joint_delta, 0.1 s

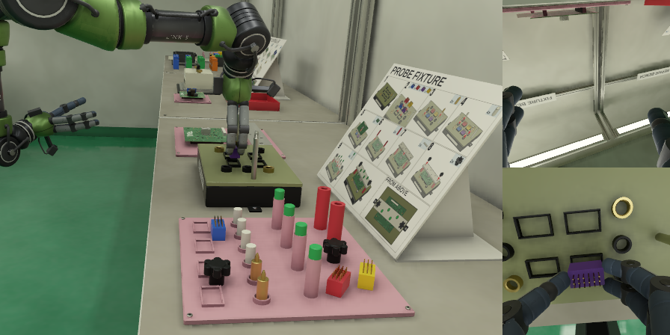R joints -22 9 81 38 -76 107, 490 11 86, 0 -1 -100, 0 -100 1, 32, tips 0 -25 145, 12 25 147, -12 24 147. L joints -8 -19 21 -113 -108 94, 148 365 79, 91 27 31, -32 94 13, 126, tips 0 75 145, 12 -74 147, -12 -74 147. Torso joints 816. Base. Camera 355 -961 325, 17 94 -28, 99 -16 6

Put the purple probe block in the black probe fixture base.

R499500496499506502485t500505498i500496499m500496499 Lt500500500i500500500m500500500 B500500500
